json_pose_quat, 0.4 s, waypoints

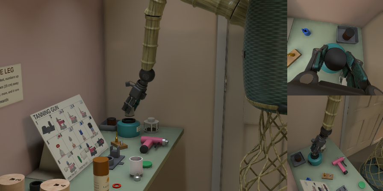R 731 -503 159, 45 -20 -87, -40 -92 0, 53. Camera 470 1517 658, 9 -97 -21, -100 -9 0
{"arm": {"position": [0.731, -0.503, 0.159], "rotation": [0.052, 0.947, -0.196, 0.250], "gripper": 0.053}}

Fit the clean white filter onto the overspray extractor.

{"arm": {"position": [0.737, -0.506, 0.138], "rotation": [0.036, 0.962, -0.199, 0.181], "gripper": 0.048}}
